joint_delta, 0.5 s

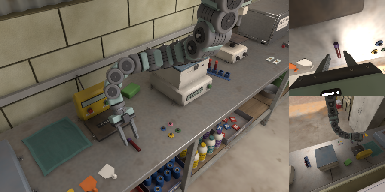R joints 14 2 26 20 80 -33 70, 409 -132 41, -1 50 -86, -100 0 1, 52. Torso joints 541. Base. Camera 781 421 855, -49 -60 -64, -77 64 0

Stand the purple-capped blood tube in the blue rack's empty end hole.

R495498497498492504491500
